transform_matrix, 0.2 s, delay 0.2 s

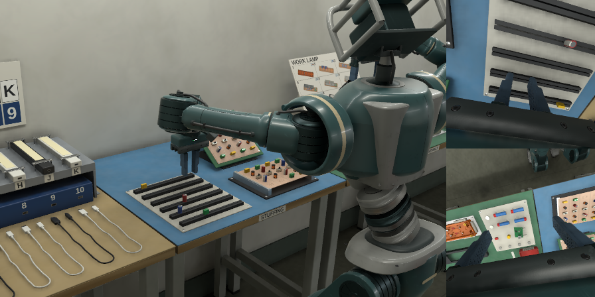R 311 -332 309, 0 0 -100, 0 100 0, 110. L 526 200 63, 0 0 -100, 0 100 0, 27. Base. Camera -688 1099 732, 71 -60 -37, -64 -77 3
right matrix: -1.000 0.000 0.000 0.311 0.000 1.000 0.001 -0.332 0.000 0.001 -1.000 0.309; gripper: 0.110
left matrix: -1.000 -0.002 0.000 0.526 -0.002 1.000 -0.001 0.200 0.000 -0.001 -1.000 0.063; gripper: 0.027
base: 0.000 0.000 0.000

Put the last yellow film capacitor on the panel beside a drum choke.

right matrix: -1.000 0.000 0.000 0.311 0.000 1.000 0.000 -0.332 0.000 0.000 -1.000 0.309
left matrix: -1.000 -0.002 -0.001 0.570 -0.002 1.000 -0.001 0.281 0.001 -0.001 -1.000 0.061
